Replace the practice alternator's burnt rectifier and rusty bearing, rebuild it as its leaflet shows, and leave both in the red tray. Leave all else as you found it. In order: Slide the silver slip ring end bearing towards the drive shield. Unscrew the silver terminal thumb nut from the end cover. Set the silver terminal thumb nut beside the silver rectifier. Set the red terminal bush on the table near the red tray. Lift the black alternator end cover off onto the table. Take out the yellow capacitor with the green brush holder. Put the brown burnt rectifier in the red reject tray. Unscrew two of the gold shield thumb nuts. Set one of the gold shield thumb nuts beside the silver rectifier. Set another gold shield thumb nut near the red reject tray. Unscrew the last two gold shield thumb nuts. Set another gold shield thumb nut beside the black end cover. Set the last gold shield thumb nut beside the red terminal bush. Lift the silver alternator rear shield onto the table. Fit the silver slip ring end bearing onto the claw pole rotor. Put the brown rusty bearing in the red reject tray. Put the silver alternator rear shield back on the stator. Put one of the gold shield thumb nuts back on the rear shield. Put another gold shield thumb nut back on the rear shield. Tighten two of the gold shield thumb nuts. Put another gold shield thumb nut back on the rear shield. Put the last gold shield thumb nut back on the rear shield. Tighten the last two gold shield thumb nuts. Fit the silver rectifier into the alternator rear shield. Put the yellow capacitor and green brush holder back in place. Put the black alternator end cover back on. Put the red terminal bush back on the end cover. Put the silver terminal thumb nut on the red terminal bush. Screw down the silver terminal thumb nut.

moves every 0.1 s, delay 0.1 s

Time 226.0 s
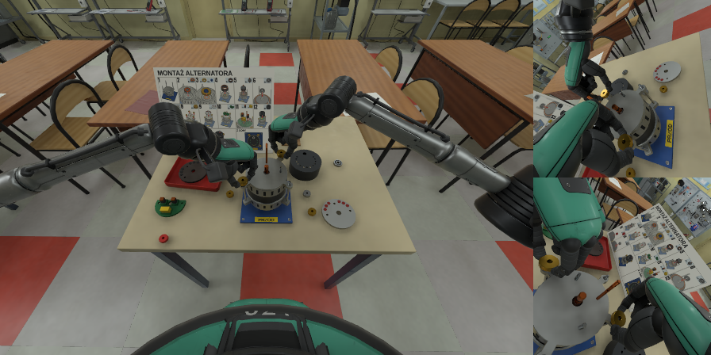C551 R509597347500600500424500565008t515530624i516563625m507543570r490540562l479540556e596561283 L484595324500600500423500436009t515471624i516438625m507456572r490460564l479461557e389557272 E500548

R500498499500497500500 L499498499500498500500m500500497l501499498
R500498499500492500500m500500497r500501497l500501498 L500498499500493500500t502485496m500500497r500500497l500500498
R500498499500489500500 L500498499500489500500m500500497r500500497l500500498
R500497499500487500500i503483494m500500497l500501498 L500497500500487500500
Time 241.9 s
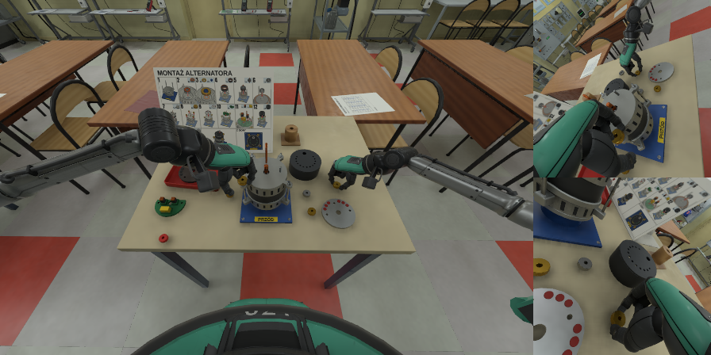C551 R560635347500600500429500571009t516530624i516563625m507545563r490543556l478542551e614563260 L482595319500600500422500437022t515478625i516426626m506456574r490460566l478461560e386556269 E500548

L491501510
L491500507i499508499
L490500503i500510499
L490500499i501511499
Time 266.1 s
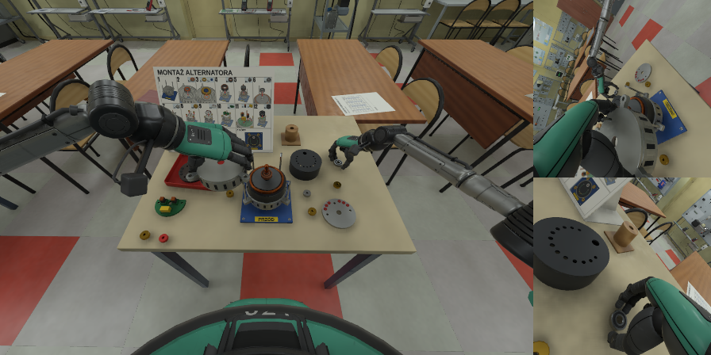C551 R567635373500600500450500587034t515520625i524569625m506568625r490540566l479539559e602567275 L470584321496595531401501483096t514513622i521390621m504389623r487392621l472395602e381551262 E500548

Rt500506500i500496501m500495500 L467532488499499500500
Rt500499500i500496500m501500500 L477542491t498479503i499509503r501508502
Rt500499500i500496500m500501500 L485548494
Ri500494500 L489549496
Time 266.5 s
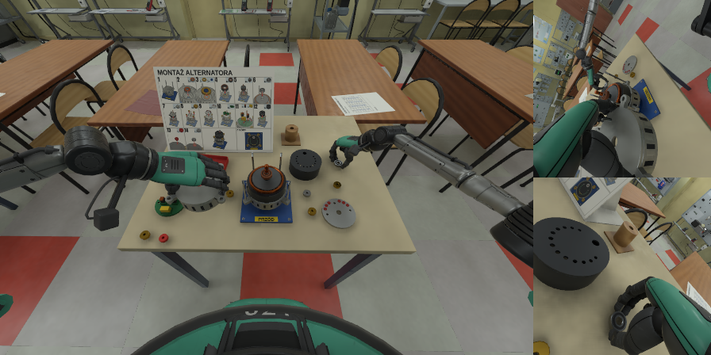C551 R567635373500600500450500587028t515522625i524565625m507566626r490540566l479539559e602567275 L457600317496595530402501483096t514512622i521390621m504389623r487392621l472395602e373544246 E500548

Rt500501500i500499500m500499500 L491547496
Rt501508499i499498499m500496499 L493544496
R501497499t501516497i499496498m500493497r500500497l501500497 L496539497
R500493499t502520496i499493498m499492497 L499532498e504510505
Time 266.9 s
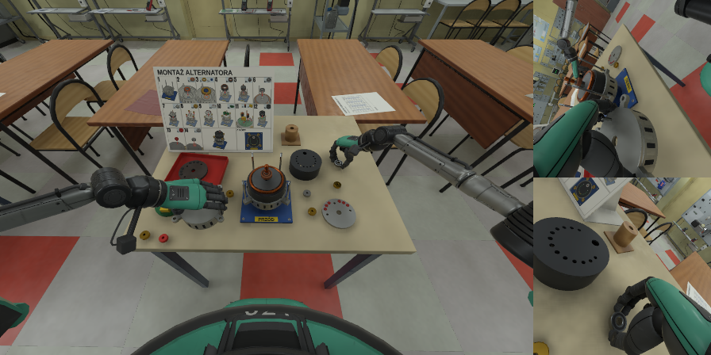C551 R567635373500600500451500587026t515523624i524563625m506565625r490540566l479539559e602567275 L453620315495595530402501483096t515512622i521389621m504389623r487392621l472395602e374548244 E500548

R500487501t501515496i499494498r500500497 L500522499
R501483500t500511498i499495499m500494498r500500497l501500497 L500513500t496481503m501511502
R501480499 L500510499
R500480500r500500497 L500507499
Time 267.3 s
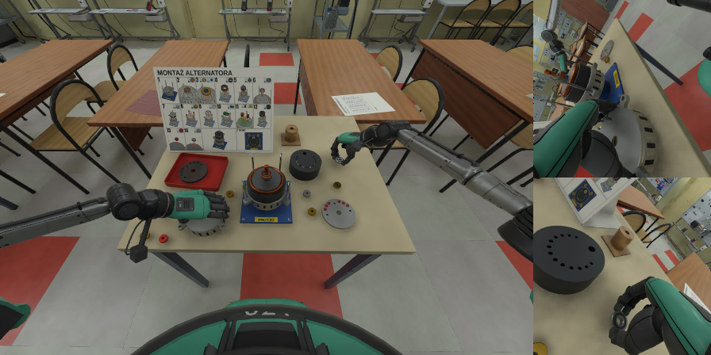C551 R567629373500600500451500587024t515525624i524563625m506565625r490540562l479539555e603566274 L453630315495595530402501483096t515512622i521389621m504389623r487392621l472395602e375552245 E500548

R500487500t500511497r500500497l500500498 L500503499
R500496500
hold
Rr500501498l500501499
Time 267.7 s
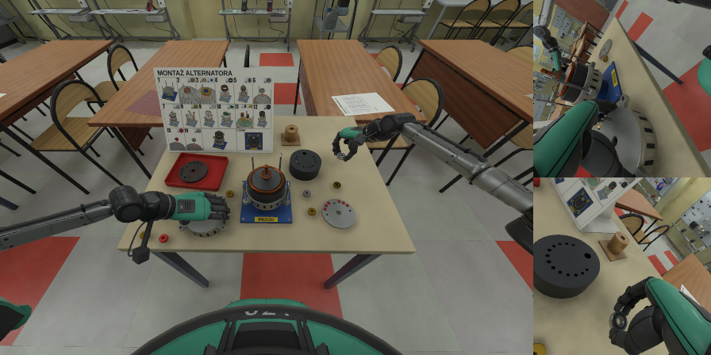C551 R566625373500600500451500587024t515525624i524563625m506565625r491540559l479539553e604564274 L453632315495595530402500483096t514512622i521389621m504389623r487392621l472395602e375553246 E500548

L500501500t497486502i499507502m501508501r501506502
Lt499495501i500502501m500503501r500502501
Rr499501499l500501499 Lt500501500i500499500m500499500r500499500
L500501500t500502499i500499499m500499499r500499499l500499499
Lt500502499i500499499m500498499r500499499l500497498
Rr500502499l500501499 Lt500501499i500498498m500498498r500498498
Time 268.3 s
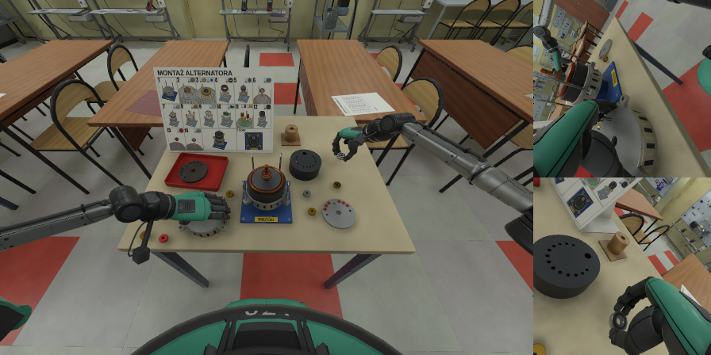C551 R566625373500600500450500587024t515525624i524563625m506565625r490541557l478541552e604564274 L453632315495595530402500483096t514515621i522387620m504387623r487390621l472394601e375553246 E500548

Lt500506497i500494496m500494496r500493496l500493495
Lt502514491i500489492m500491492r501491493l500489491
Lt502513493i500491494m500492494r501490493
Lt500508495i500496497r500492494l499494494
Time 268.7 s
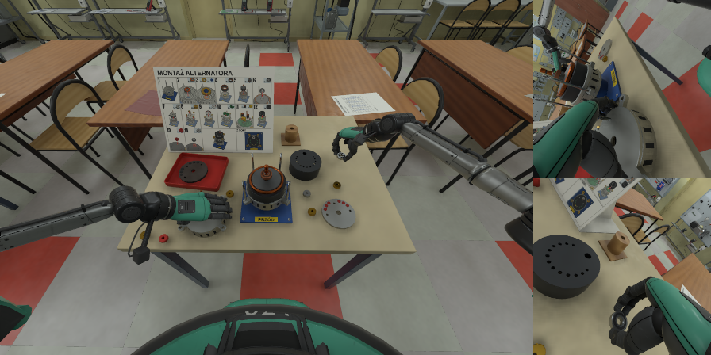C551 R566625373500600500450500587024t515525624i524563625m506565625r490543556l478542551e604564274 L453632315495595530402501483096t516524617i522379614m504380617r487383615l472385594e375553246 E500548

Li499500501
hold
L500497500
L500485500
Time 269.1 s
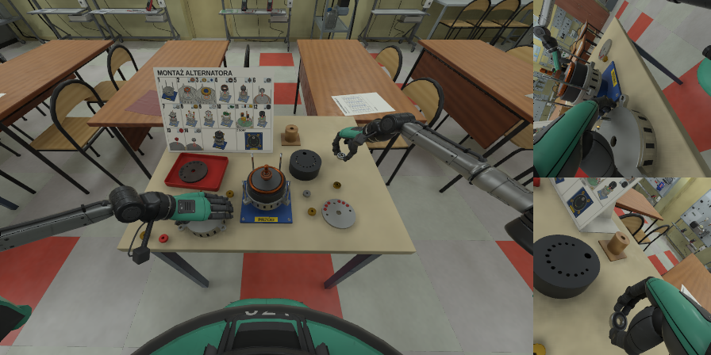C551 R566625373500600500450500587024t515525624i524563625m506565625r490543556l478542551e604564274 L453632315495595530402501483096t515529613i521377613m504377615r487376611l472384593e375553246 E500548

L500471500
L500459500
L500452500r500501500
L500456500
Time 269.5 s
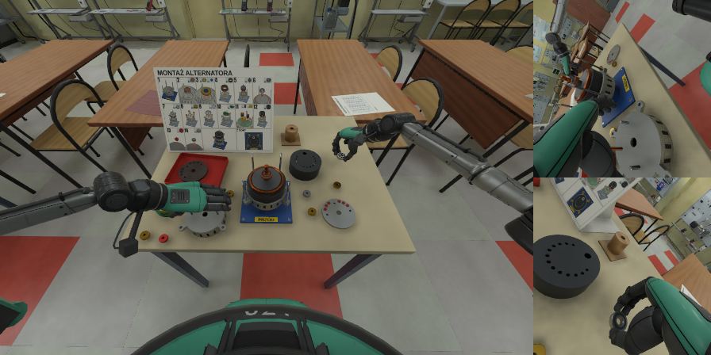C551 R566625373500600500450500587024t515525624i524563625m506565625r490543556l478542551e604564274 L453618315495595530402501483096t515529613i521378614m504377615r487376611l472384593e374548244 E500548

L500465500
L500480500
hold
L500499500
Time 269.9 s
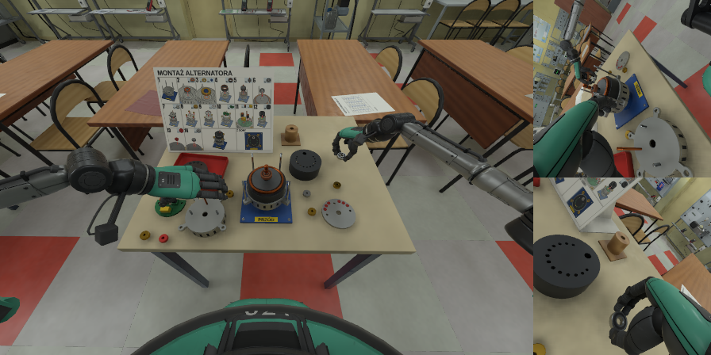C551 R566625373500600500451500587024t515525624i524563625m506565625r490543556l478542551e604564274 L453605315495595530402501483096t515529613i521378614m504377615r487377611l472384593e372542242 E500548

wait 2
Lt500498501i501502502m500501501r500501501
Lt500494505i502507506m501505504r500520506l500504503
Lt501488507i502513509m502511507r501563496l502539513
Lt502486508i502515509m502514509r502576470l506570496
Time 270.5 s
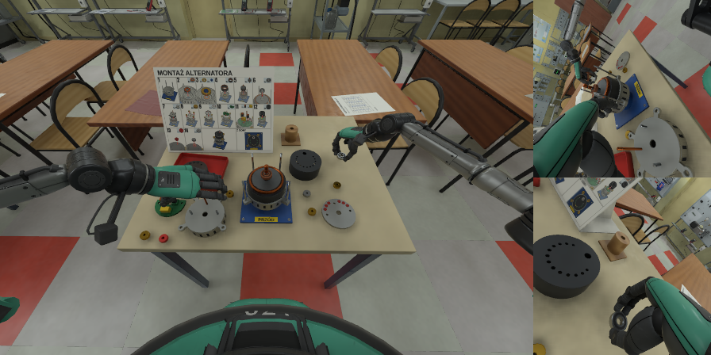C551 R566625373500600500450500587024t515525624i524563625m506565625r490543556l478542551e604564274 L453605315495595530402501483096t515526616i522381617m504380617r487389615l472387596e372542242 E500548

Lt503489505m502512506r502557452l507569464
Lt501494503m501507504r501522462l504537456
Lt498497501r501505481l501509471
Lr501501494l501500492
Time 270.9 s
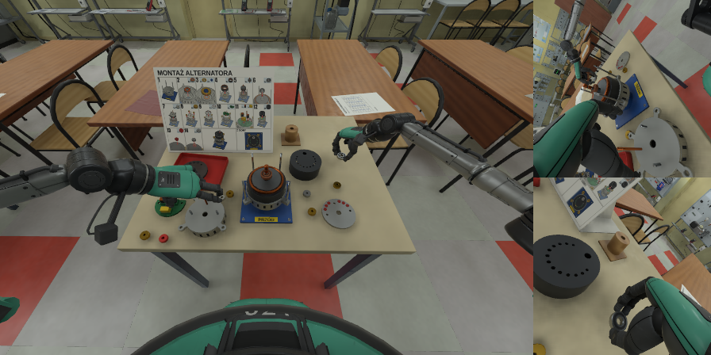C551 R566625373500600500450500587024t515525624i524563625m506565625r490543556l478542551e604564274 L453605315495595530402501483096t517513623i524394624m506393625r489459571l478461566e372542242 E500548

L501499501t499497501i500506501m500503500r501501496l501500496
L506492503499496499500t500492501i500512501m500509499
L512484506497491498500t500488502i500514501m500512500r500500499
L519477508496487497500t500489501i500512500m500512500
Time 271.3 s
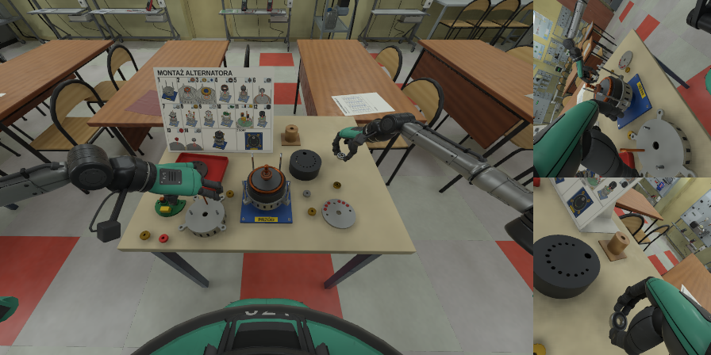C551 R566625373500600500450500587024t515525624i524563625m506565625r490543556l478542551e604564274 L455603316495596529402502478091t515507624i523404625m506399625r490460566l479461560e373543243 E500548

L523473509495485497500t500488500i500511500m500513500
L525472510495484497500t500490500i500511500m500512500
L527474511495483497500t500490499i500510500m500512500
L529479512495483497500t500490500i500505500m500505500e518515536
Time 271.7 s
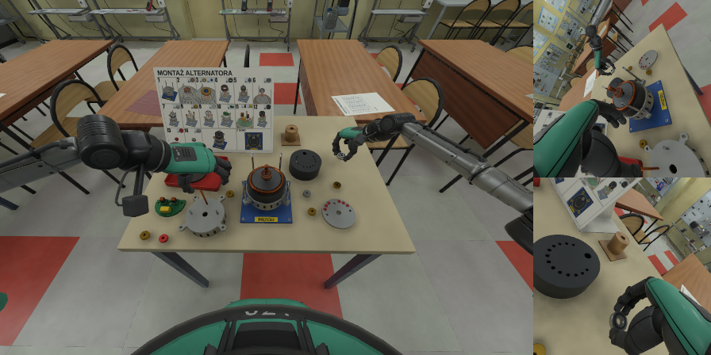C551 R566625373500600500451500587024t515525624i524563625m506565625r490543556l478542551e604564274 L465592320494598521410504457062t515493625i523418626m506415625r490460566l479461560e376548251 E500548

L530484513495483497500t500497500i500503500m500505500
L532490514495483497500t500497500m500503500
L533494514495483496500m500501500
L534497514495483496500t500490499i500505499m500504499r500500498l500500498
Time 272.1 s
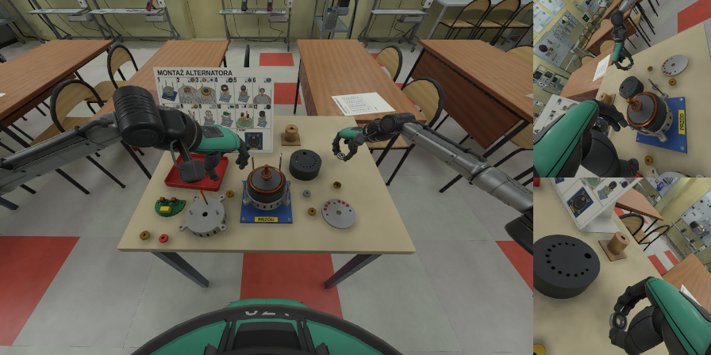C551 R566625373500600500451500587024t515525624i524563625m506565625r490543556l478542551e604564274 L479586325495599511424503435050t515487625i523422626m506421625r490460566l479461560e385555267 E500548

L535498514495484497500t500499500i500501500m500501500r500499500l500500499
L537500514495484497500t500491499i500504499m500506499r500500499l500500499
L535501514496484497500t500503500i500497500m500499500r500500501l500500501
L524508509498489498500
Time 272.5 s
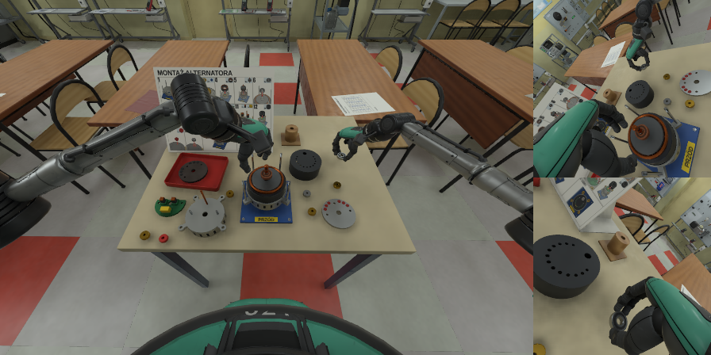C551 R566625373500600500451500587024t515525624i524563625m506565625r490543556l478542551e604564274 L494586331499600502442501418040t515480624i523426625m506425625r490460565l479461559e401561282 E500548

L512514504499494499500m500497501
L504511501
hold
hold
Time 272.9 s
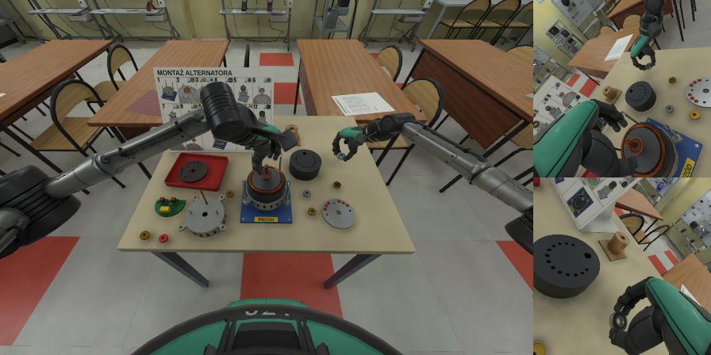C551 R566625373500600500450500587024t515525624i524563625m506565625r490543556l478542551e604564274 L499590333500600500450500414047t515484624i523422625m506422625r490460566l479461560e409564286 E500548

hold
L501509500
L501517500
L501518500
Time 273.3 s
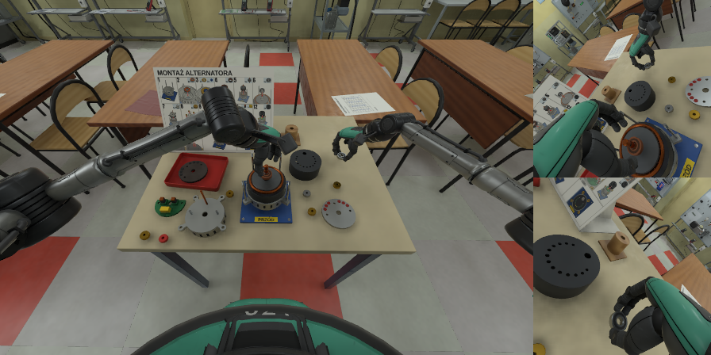C551 R566625373500600500450500587024t515525624i524563625m506565625r490543556l478542551e604564274 L499593333500600500449500414047t515484624i523422625m506422625r490460566l479461560e408565285 E500548

L500515500
L500513500
L500511500
L500507500
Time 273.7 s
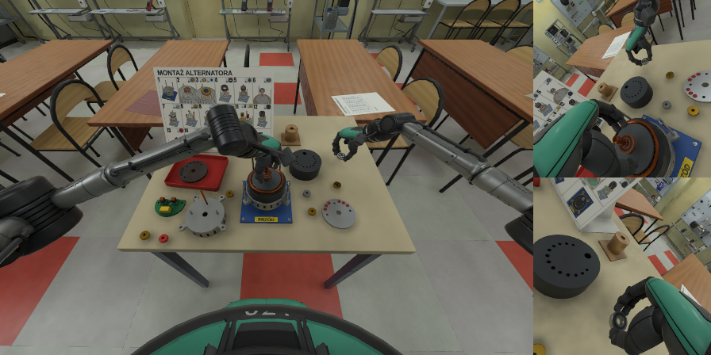C551 R566625373500600500450500587024t515525624i524563625m506565625r490543556l478542551e604564274 L500599333500600500449500414047t515484624i523422625m506422625r490460566l479461560e408568284 E500548

hold
L500500499
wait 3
Lt500494500i500504500m500505500
hold
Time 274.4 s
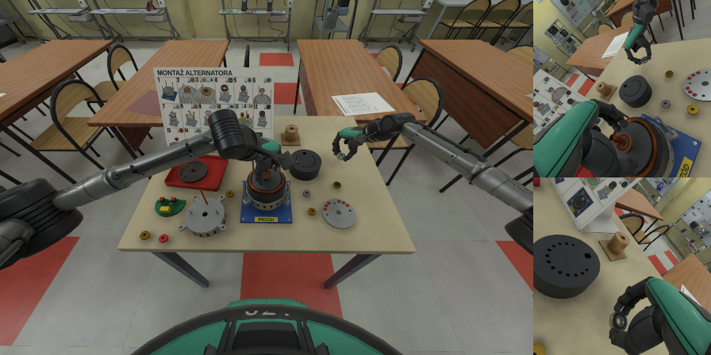C551 R566625373500600500450500587024t515525624i524563625m506565625r490543556l478542551e604564274 L500600333500600500449500414047t515484624i523422625m506422625r490460566l479461560e408568283 E500548

Li500504500m500505500
Lt500496500i500504500m500505500
Lt500497500i500504500m500505500
Lt500497500i500504500m500505500
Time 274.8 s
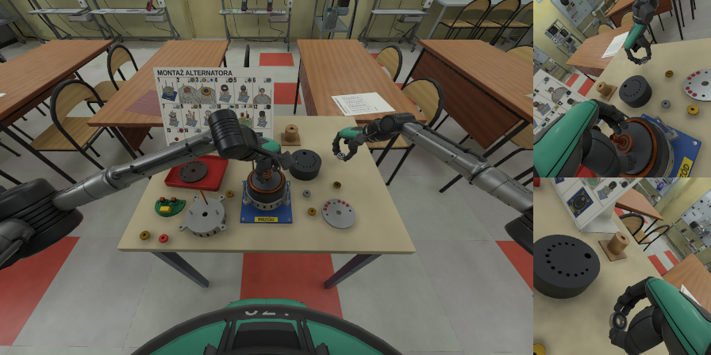C551 R566625373500600500450500587024t515525624i524563625m506565625r490543556l478542551e604564274 L500600333500600500449500414036t515478624i523427625m506428625r490460566l479461560e408568283 E500548

Lt500497500i500504500m500505500
Lt499497500i500504500m500506499
Lt499496500i500504500m500500499
Lt500501500i500504500
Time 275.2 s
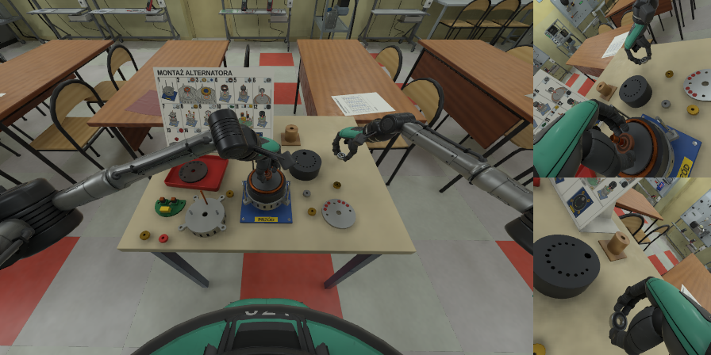C551 R566625373500600500450500587024t515525624i524563625m506565625r490543556l478542551e604564274 L500600333500600500449500414028t515476624i523432625m506433626r490460566l479461560e408568283 E500548

Li500504501
Li500504500
Lt500495499i500500499m500502499
Lt500490498i500502498m500504499r500500497l500500498
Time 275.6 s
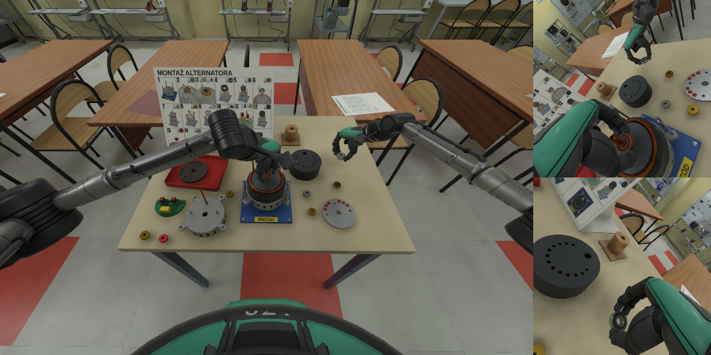C551 R566625373500600500450500587024t515525624i524563625m506565625r490543556l478542551e604564274 L500600333500600500449500414028t515476624i524436626m506432625r490460566l479461560e408568283 E500548

Ll501500497
Lt500491498i499503499m500504499r500500497
L500497500t500490498i499504499m500506498r500500497l501499497
L500494500r500500497
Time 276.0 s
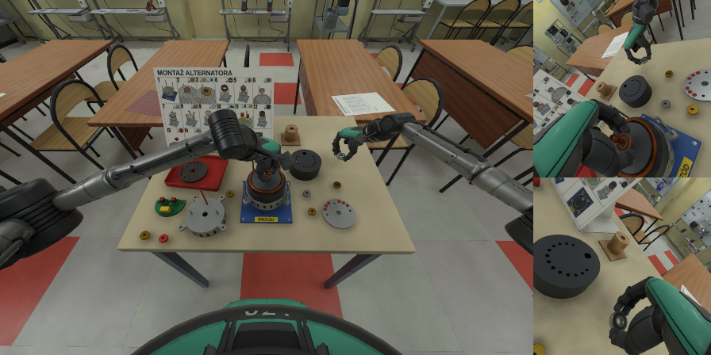C551 R566625373500600500450500587024t515525624i524563625m506565625r490543556l478542551e604564274 L500600333500600500449500414024t515473624i524436625m506432625r490460563l479461557e408568283 E500548

L500488500r500500497l500500498e499493504
L500481500r500500497l500500498
L499476500l500500498
L499473500r500499497l500499498
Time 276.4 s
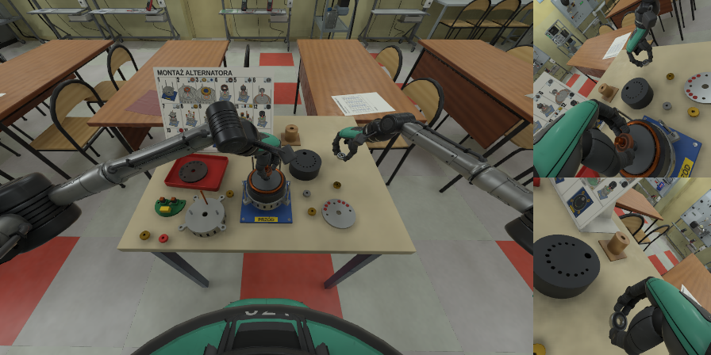C551 R566625373500600500450500587024t515525624i524563625m506565625r490543556l478542551e604564274 L500596333500600500449500414024t515473624i524436624m506432625r490460560l479461555e408566285 E500548

L500478500
hold
L500498500r499499499l500499499
hold
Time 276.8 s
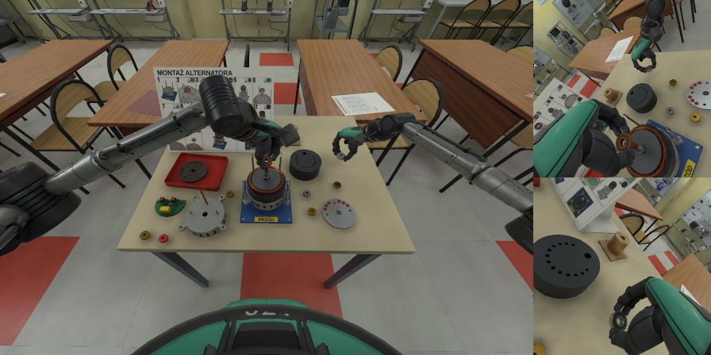C551 R566625373500600500450500587024t515525624i524563625m506565625r490543556l478542551e604564274 L500587333500600500449500414024t515473624i524436624m506432625r491459557l479460552e409563287 E500548

hold
R491491494 L491496505500499500500t501490498r500499499l500499499
R481482488 L481493512500497500500
R472474483i499494498 L469495518500495500500
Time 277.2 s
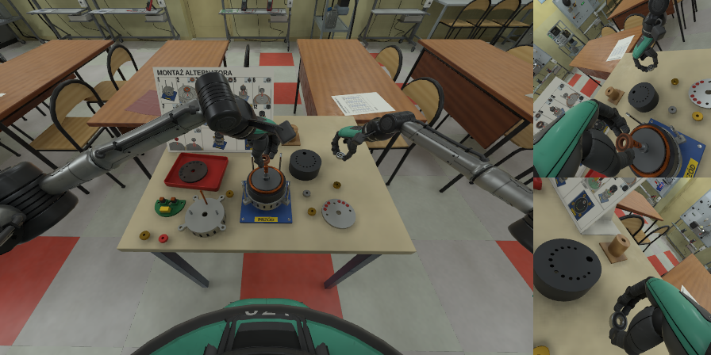C551 R564623372500600500451500587024t515525624i524563625m506565625r490543556l478542551e605564273 L497586335500600500450500413024t515473624i524436624m506432625r490458556l478458551e408563286 E500548

R467470480t500513497m499493497e508489497 L461499523500494500500
R465468479t500515497i499493497m499492497 L457502526500493500500
R466467480 L457504526500493500500t500489497m499507497r500499500
R465469480t501516496m500492497 L461512524500493500500t500487496i499505499m499508497
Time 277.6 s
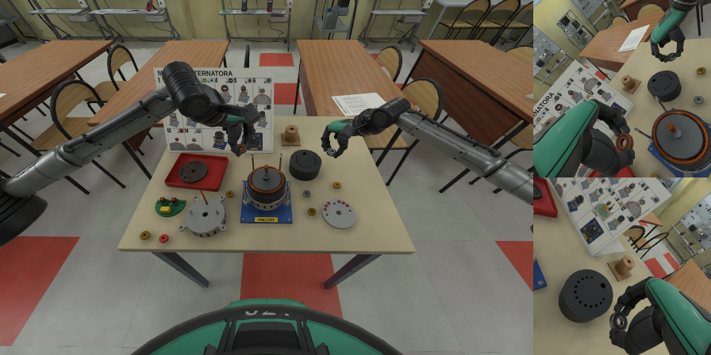C551 R550610363500600501451500587024t514525624i524562625m506565625r490543556l478542551e609560272 L480586345500600500459500409024t516473624i524436624m506432625r490458556l478458551e400561282 E500548

R465468480 L466520520500493500500t501486496m500509497
R465468479 L472526517500493500500t501485496i499506499m500509497e490502489
R465469479 L477531514501493500500
R466473479 L480533512501494500500t500487497i499505499
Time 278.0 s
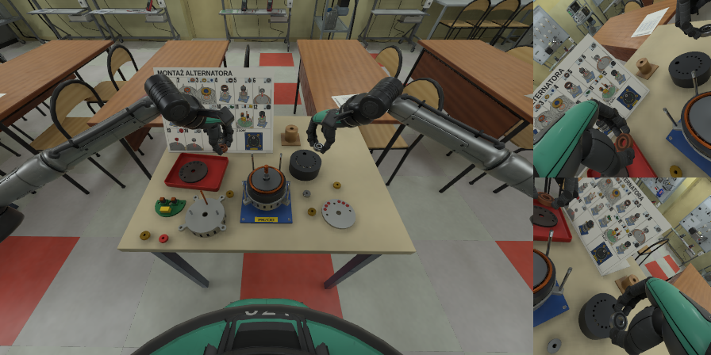C551 R535596354500600501451500587023t514525624i524562624m506565625r490543556l478542551e608558274 L466596354500600499468500405023t516472624i523437625m506432625r490457556l478458551e395561276 E500548

R466479479 L480535511500494500500t500486496
R467486480 L481535511500494500500
R468491481 L482534511501494500500
R469495482e486501513 L483531510501495500500
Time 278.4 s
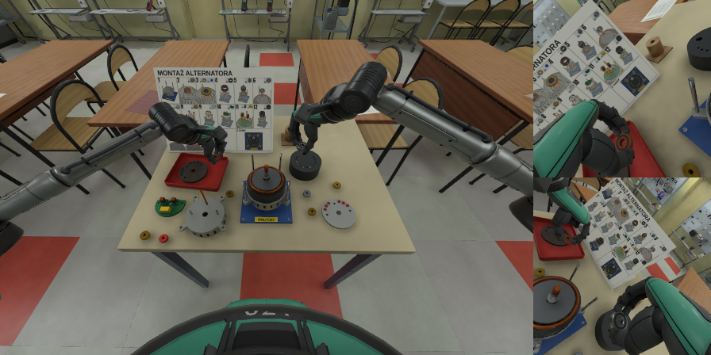C551 R521588346500600500451500587023t514525624i524562624m506565625r490543556l478542551e603558279 L458611359501600499477500403023t515472624i523437625m506432625r490457556l478458551e394565273 E500548

R469499481499500500500t501513497i499495499e485502512 L486526508500496500500
R468500481t501511498i499496499m500493498e483504512 L492515505
R468500481t501510498m500494498
R471501482 Lt500488497i500504499m500508498
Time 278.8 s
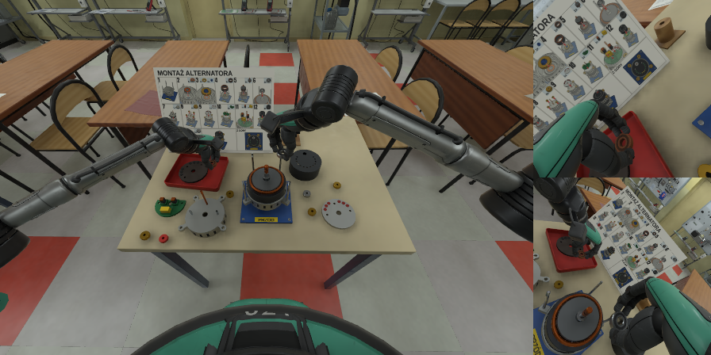C551 R507588338500600500451500587024t514525624i524562625m506565625r490543556l478542551e597559284 L453620362501600500481500402023t515472624i523437625m506432625r490457556l478458551e394567271 E500548

R475501484 Lt500491498i500503499m500507498
R485500491
hold
hold
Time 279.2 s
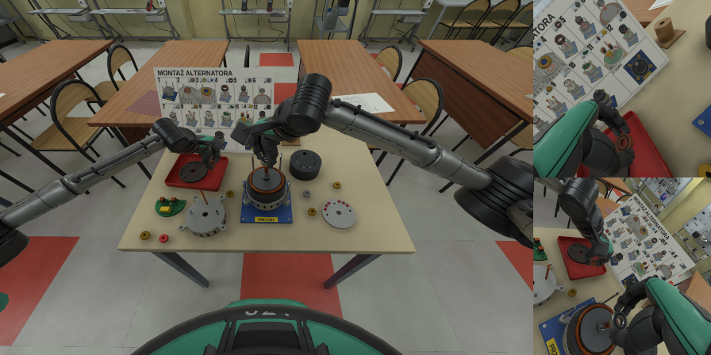C551 R498588332500600500451500587024t514525624i524562625m506565625r490543556l478542551e590561288 L453620362501600500481500402023t515473624i524437625m506432625r490457556l478458551e395567271 E500548

R501499499
R500500499 L500501499
R500504499 L500510499
R500508500 L500520499500499501500
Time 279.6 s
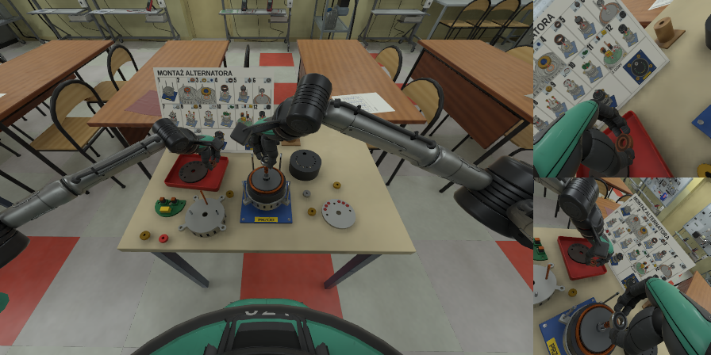C551 R498588332500600500451500587024t514525624i524562625m506565625r490543556l478542551e590561288 L453621362501600500481500402023t515473624i524437625m506432625r490457556l478458551e394568271 E500548

R500507500 L500523499
R500505500 L501520499
R500504500 L500515500
R500504499 L500510500
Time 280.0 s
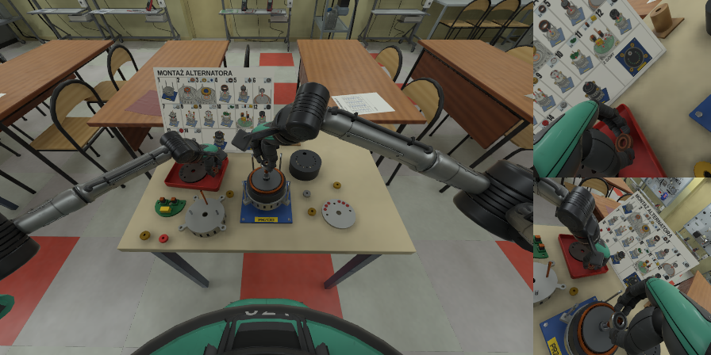C551 R498591332500600500451500587024t514525624i524562625m506565625r490543556l478542551e590562287 L453630361500600500482500402023t515473624i524437625m506432625r490457556l478458551e396571271 E500548

R500503499 L500507499
R500503500 L501506499
R500502500 L501504500
Lt500488497m500508497
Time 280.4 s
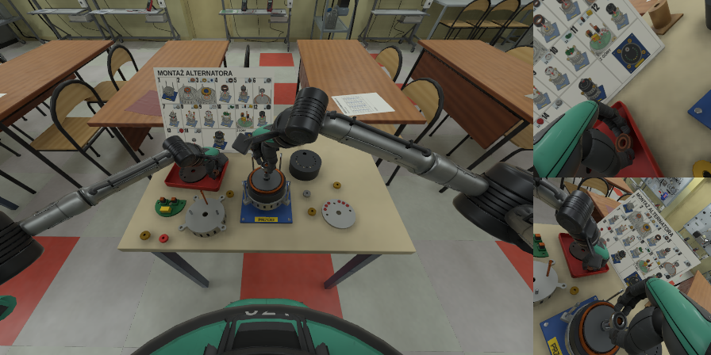C551 R498593332500600500451500587024t514525624i524562625m506565625r490543556l478542551e590563287 L453633362500600500482500402023t515473624i524437625m506432625r490457556l478458551e397572271 E500548

Lt500486496i499504499
Lt501485496m500509497
hold
Lt501483496i499505499m500510497
R500502501 Lt500492498i500503499m500505498
R500507501 Lt500501500i500499500m500501500
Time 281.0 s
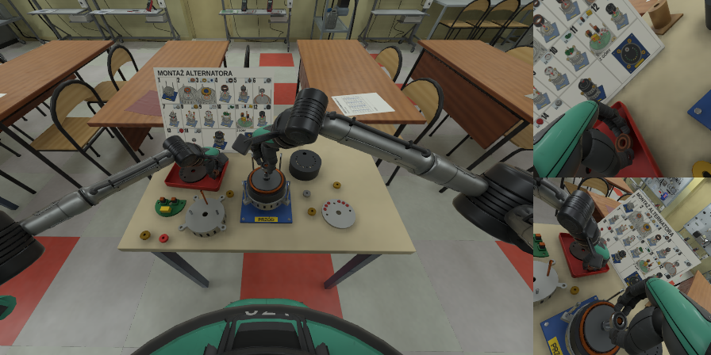C551 R498593332500600500451500587024t514525624i524562625m506565625r490543556l478542551e590563287 L453633362500600500482500402023t515473624i523437625m506433625r490457556l478458551e397572271 E500548

R500511500 Lm500499500
R500511500 Lt500502500i500498500m500498500
R500511501 Lt500502500i500497500m500497500
R500511501 Lt500503500i500496500m500497500
